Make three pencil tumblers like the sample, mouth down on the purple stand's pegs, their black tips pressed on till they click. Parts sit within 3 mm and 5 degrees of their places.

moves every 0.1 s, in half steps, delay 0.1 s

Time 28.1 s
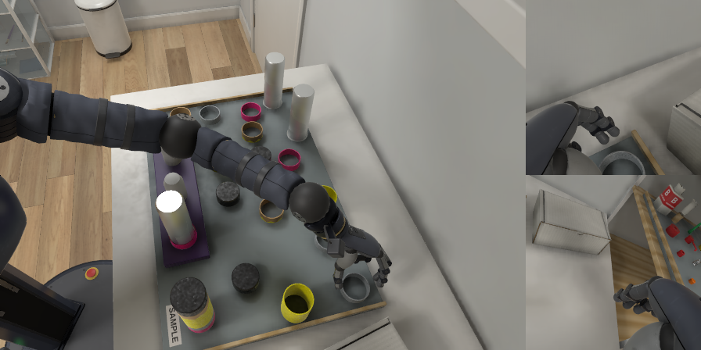C555 R460630233500600500598500479096t515488623i521606624m504606625r487607622l472604602e396606171 L552680307507588454401500486068t515495624i524412625m506412625r490460566l479461560e458644372

L500534500t500490500i500510500m500505500
L498524499i500505500m500505500
Lt500496500i500505500m500505500
L500502500t500501500i499501500m500501500
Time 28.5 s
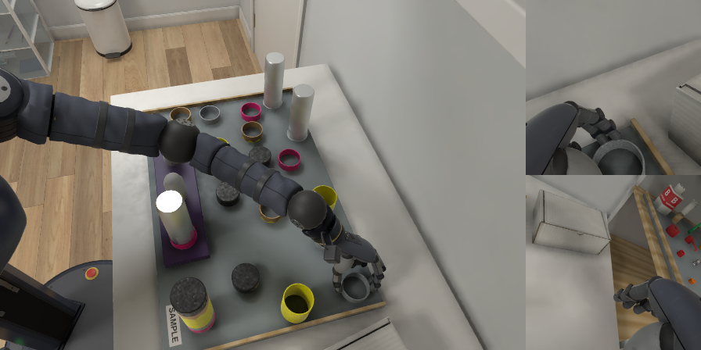C555 R460630233500600500598500479096t515488623i521606624m504606625r487607622l472604602e396606171 L552686307507588454401500486055t515488625i524418625m506417626r490460566l479461560e457647371

Lt500496500i499504500m500502500r500500499l500500499
Lt500489499i499505499m500503499r500500497l500500497
Lt500486499i500506500m500505499
Lr500500497l501500497
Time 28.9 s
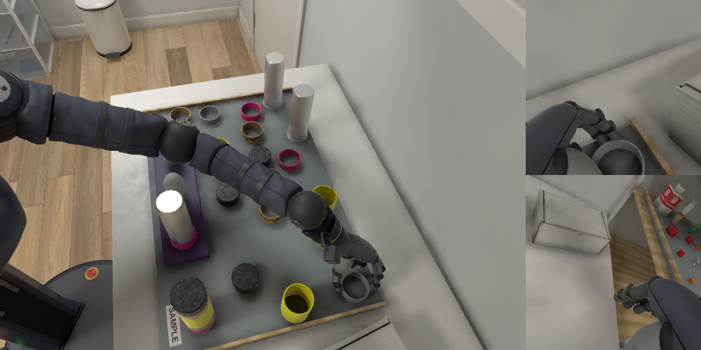C555 R460630233500600500598500479096t515488623i521606624m504606625r487607622l472604602e396606171 L552686307507588454401500486054t515488624i524419625m506418625r490460564l479461558e457647371

L500498500t501486499i499508500m500507499r500500497l501499497
L499488502500502500500r500500497
L493474503500504500500i499508499r500500497l500500498e503488518
L474454507500508500500r500499497l500500498
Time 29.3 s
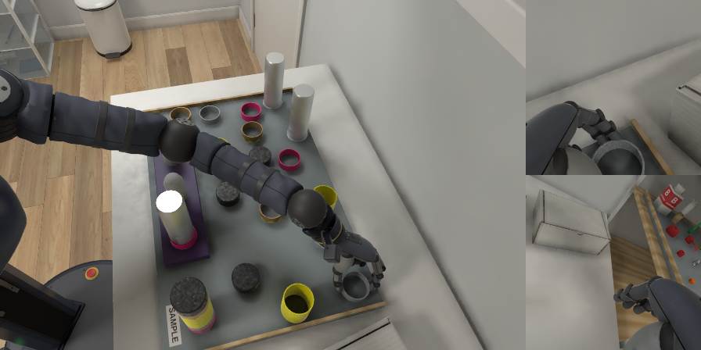C555 R460631233500600500598500479096t515488623i521606624m504606625r487607622l472604602e396606171 L552684308506588454401500487053t515487625i524420626m506419625r490460560l479460555e457647371

L454440514500514500500
L436434519500520500500
L425434522499526502500t501486498r499499498l500499499
L421436521499528502500
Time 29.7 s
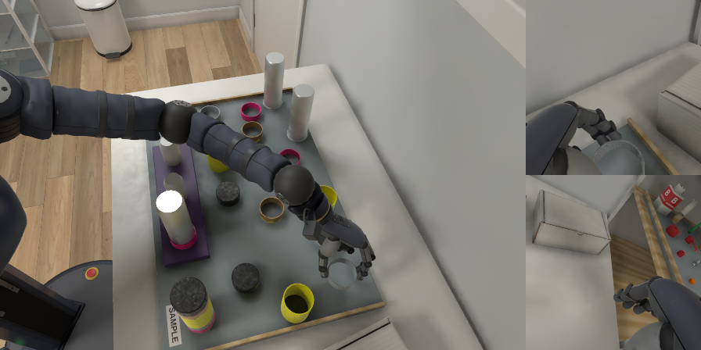C555 R460630233500600500598500479096t515488623i521606624m504606625r487607622l472604602e396606171 L540671311501588453400501498053t515487625i524420626m506419625r491459558l479460553e455644383

L421440521500528500500
L418442522499530502500r500498499l500499499e474476564
L415444523499532502500
L415444523499532502500
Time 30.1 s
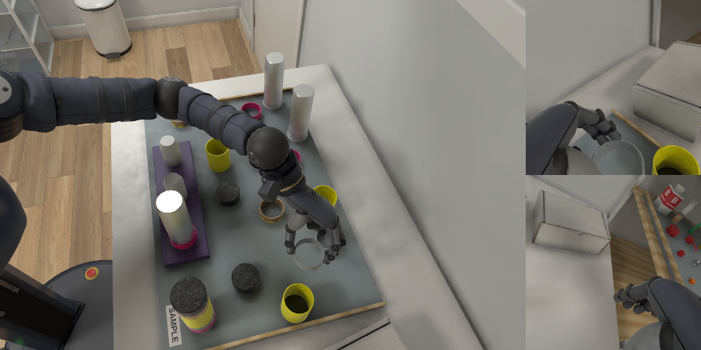C555 R460630233500600500598500479096t515488623i521606624m504606625r487607622l472604602e396606171 L522658316491588454402501520053t515487624i524420626m506419625r490458556l478459551e449640397

L414446524499532502500
L414448524499534502500
L412450523502534501500
L412452523500532500500
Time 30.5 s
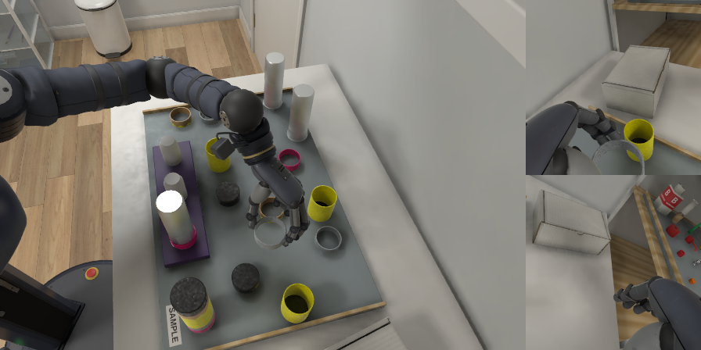C555 R460630233500600500598500479096t515488623i521606624m504606625r487607622l472604602e396606171 L503646321480588457410501543053t515487624i524420626m506419625r490457556l478458551e443635409

L411454522499532502500
L408458523501530503500
L407460525499530502500
L407464525499528502500
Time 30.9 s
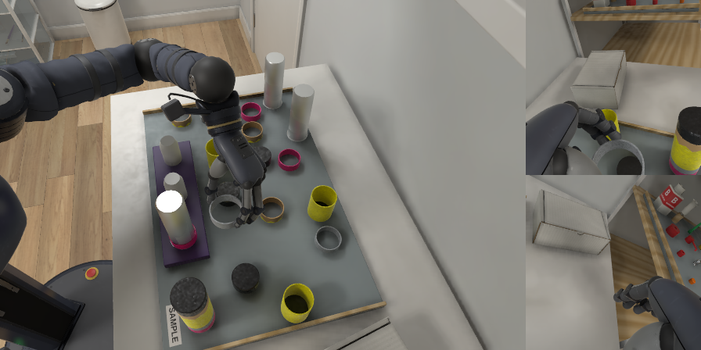C555 R460630233500600500598500479096t515488623i521606624m504606625r487607622l472604602e396606171 L483637326471589464422500562053t515487624i524420626m506419625r490457556l478458551e437630417

L407472525499526502500
L412492523499524502500e449466541
L424508521499520502500
L452518513500514500500
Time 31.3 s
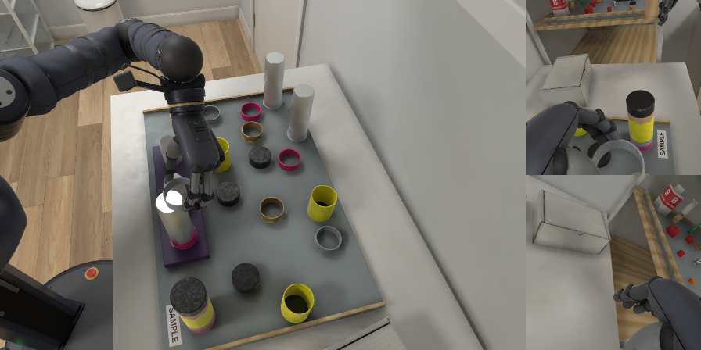C555 R460631233500600500598500479096t515488623i521606624m504606625r487607622l472604602e396606171 L463633332465588469434501576053t515487624i524420626m506419625r490457556l478458551e426624426

L478524505
L494516501501504503500
L500506500
hold
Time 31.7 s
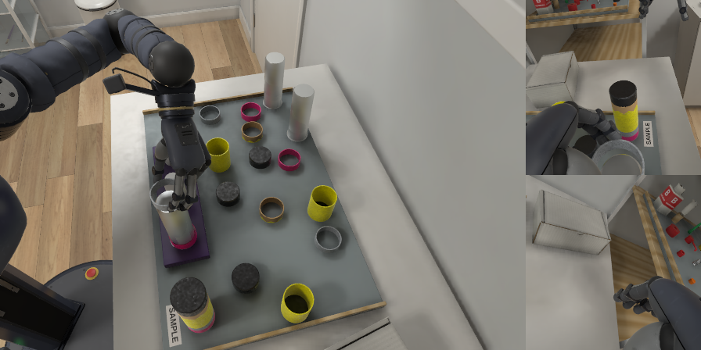C555 R460630233500600500598500479096t515488623i521606624m504606625r487607622l472604602e396606171 L458637333463588471439500579053t515487624i524420626m506419625r490457556l478458551e420621430

hold
L498510499
L499520497
L498530499
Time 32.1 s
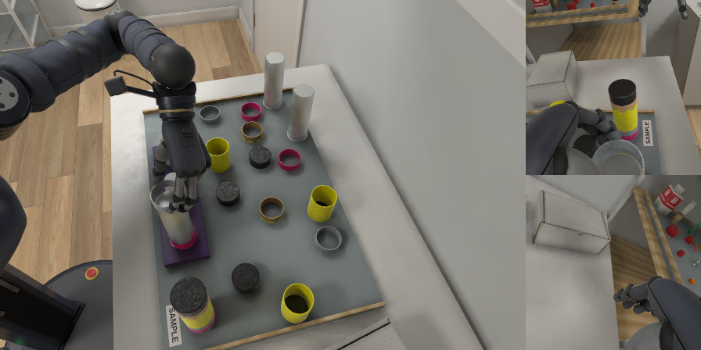C555 R460630233500600500598500479096t515488623i521606624m504606625r487607622l472604602e396606171 L458638333463588471439500579053t515487624i524420626m506419625r490457556l478458551e421621430

L500538500
L500556500499500502500
L502574501495500504500
L502584501493500507500
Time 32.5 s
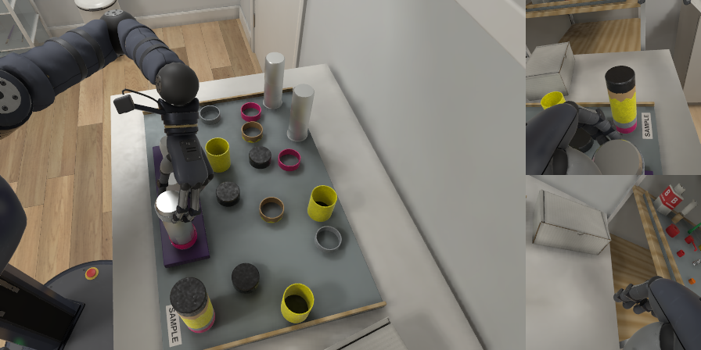C555 R460630233500600500598500479096t515488623i521606624m504606625r487607622l472604602e396606171 L458649333462588471439500579053t515487624i524420626m506419625r490457556l478458551e418622431

L502586501494500506500
L500584500498500503500
L500576500
L500556500
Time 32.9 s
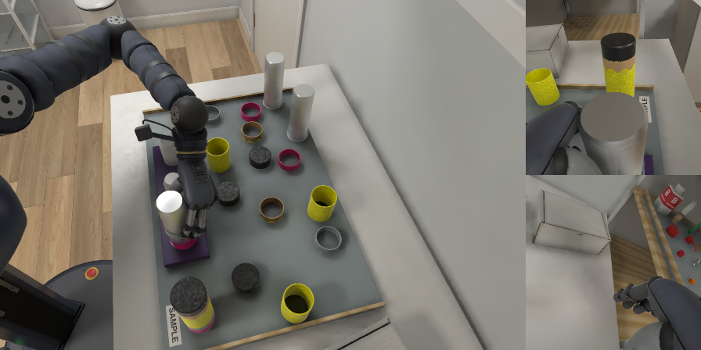C555 R460630233500600500598500479096t515488623i521606624m504606625r487607622l472604602e396606171 L458668333458585468439500579053t515487624i524420626m506419625r490457556l478458551e416626431

L500536500
L500516500
hold
hold
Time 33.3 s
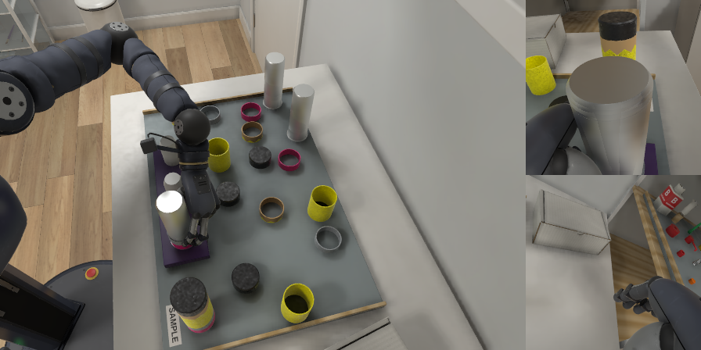C555 R460630233500600500598500479096t515488623i521606624m504606625r487607622l472604602e396606171 L458674333458585468439500579053t515487624i524420626m506419625r490457556l478458551e415629430

hold
Lt500490499i500505499m499504499
L500502500t500497500i500502500m500502500
Lt500501500i500499500m500499500
L501498503t500502500i500498500m500498500
L509492508t500503500i500497500m500497500
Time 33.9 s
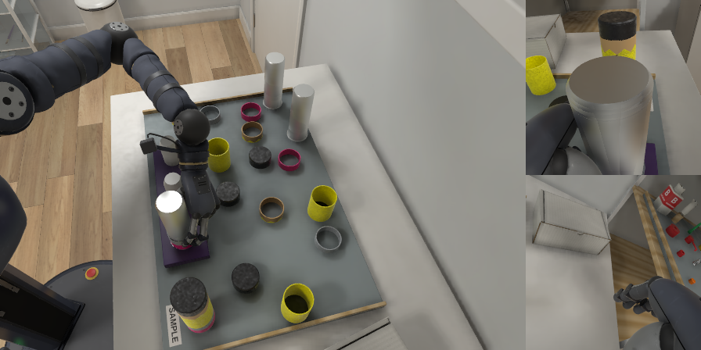C555 R460630233500600500598500479096t515488623i521606624m504606625r487607622l472604602e396606171 L458675333458585468439500579055t515489624i524419626m506418625r490457556l478458551e415629430

L521486515t500504500i500496500m500496500
L537476528t500505500i500494500m500495500r500502504l500501501
L550468533500502500500r500501504l501502505
L563468516501504498500t500502500r500502507l500501504
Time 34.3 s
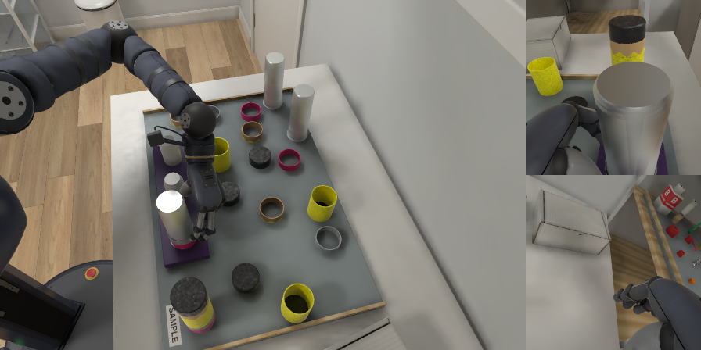C555 R460630233500600500598500479096t515488623i521606624m504606625r487607622l472604602e396606171 L463671337458585468439500579064t515493624i524414626m506414625r490458557l478459551e416629431

L575472490501506498500l500501503
L583480465501506498500r500501505l500500502
L586486445501506498500r500500502
L583488434502506497500r500500502l501500502
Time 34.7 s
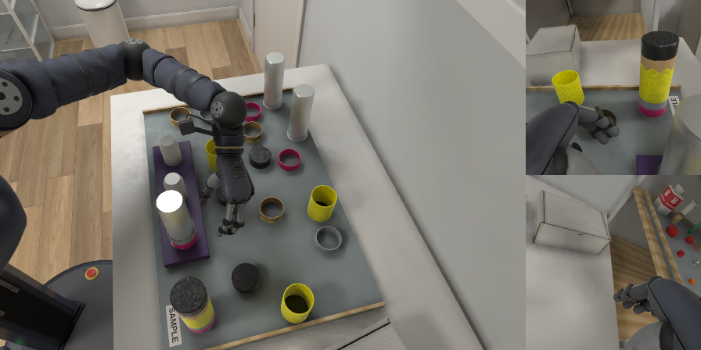C555 R460630233500600500598500479096t515488623i521606624m504606625r487607622l472604602e396606171 L479665335458586470442500582068t515495624i524412626m506412625r490460564l478461556e427637422

L581490430503508495500e584512414
L579494429502508497500l500500502
L579494426502506497500
L575498424500506496500
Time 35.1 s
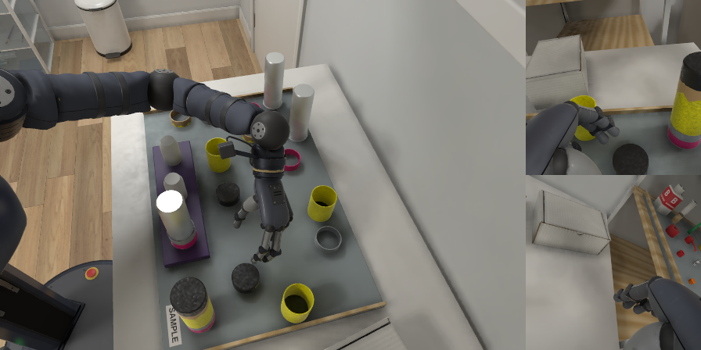C555 R460630233500600500598500479096t515488623i521606624m504606625r487607622l472604602e396606171 L497663320457587474447500585068t515495624i524412626m506412625r490460566l479461558e446641402

L574500426500506496500
L570502428502506497500
L562504435502504497500
L546506453500502496500
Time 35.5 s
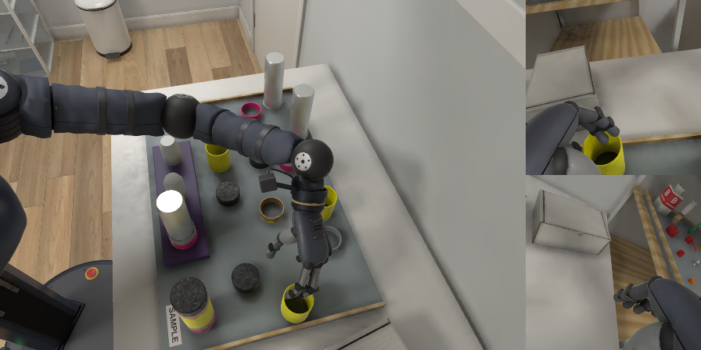C555 R460630233500600500598500479096t515488623i521606624m504606625r487607622l472604602e396606171 L513663304457587477452500588068t515495624i524412626m506412625r490460566l478460559e459638379

L528508475
L512506491
hold
L500500500
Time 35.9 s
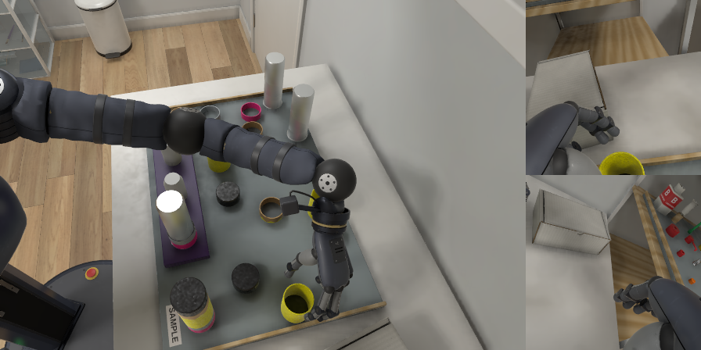C555 R460630233500600500598500479096t515488623i521606624m504606625r487607622l472604602e396606171 L520664297458588478453500588068t515495624i524412626m506412625r490460566l478460559e463634368

hold
L500502500
L500510500
L500520500
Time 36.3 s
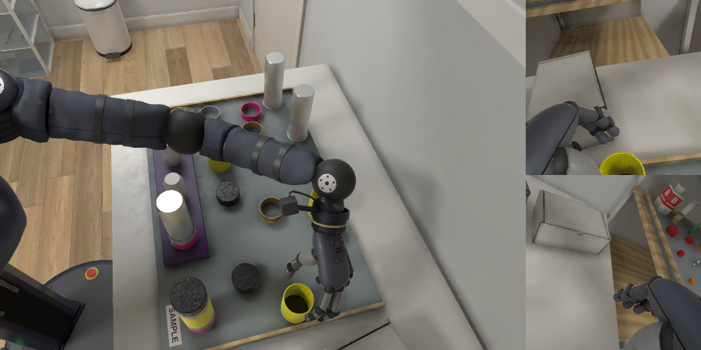C555 R460630233500600500598500479096t515488623i521606624m504606625r487607622l472604602e396606171 L520665297459588478453500588068t515495624i524412626m506412625r490460566l478460559e463635368

L500532500
L500538500t500496500i499504500m500504500
L500532500t500490500i499510500m500505500
L500522500i500505500m500505500
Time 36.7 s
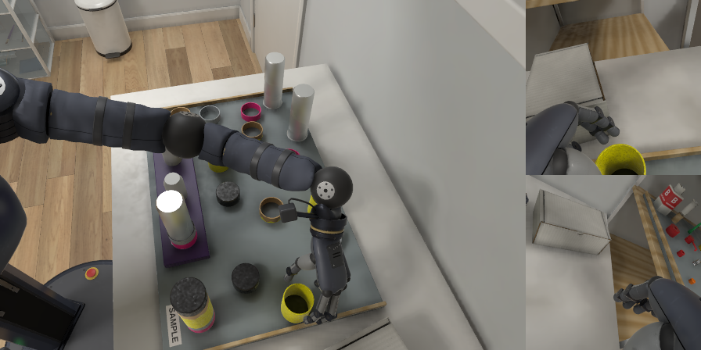C555 R460630233500600500598500479096t515488623i521606624m504606625r487607622l472604602e396606171 L520671297459588478453500588067t515494624i524413626m506413625r490460566l478460559e462637367

L499512502t500496500i500505500m500505500
Lt500502500i500500499m500505500
Lt500498500i500502500m500501500
Lt500491500i500503500m500501500r500500498l501500499
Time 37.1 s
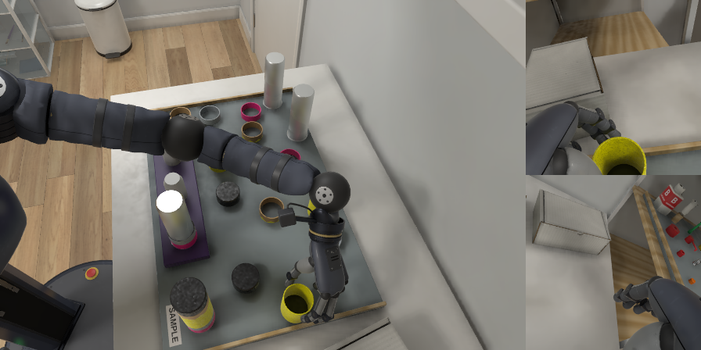C555 R460630233500600500598500479096t515488623i521606624m504606625r487607622l472604602e396606171 L520674297459588477453500588056t515489625i524418625m506419625r490460566l478460559e461638367

L500500500t501485499i499506500m500503499r500500497l501500497
Lm500504499r500500497
L500498500t500487498i499508499m500507499r500500497l501500498
L498486499r500500497l500500498
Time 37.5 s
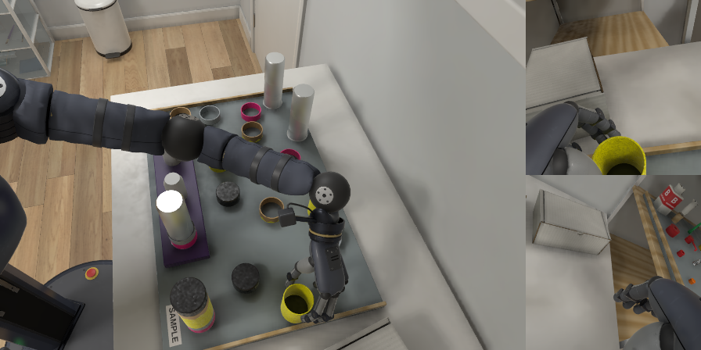C555 R460630233500600500598500479096t515488623i521606624m504606625r487607622l472604602e396606171 L520674297459588478453500588053t515487625i524418625m506418625r490460563l479460557e461638367

L493470503r500500497l500500498
L480448513m500506499r500500497l500500498e498488537
L463432522e493488557
L448424531t501486499r500499497l500499498
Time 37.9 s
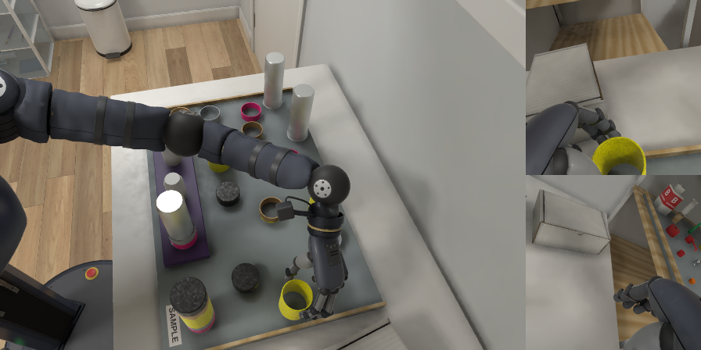C555 R460631233500600500598500479096t515488623i521606624m504606625r487607622l472604602e396606171 L518668298459588478453500588053t515487624i524419625m506419625r490460560l479460554e461637371

L437424536
L434426539
L431428539r499499499l500499499
L430430541
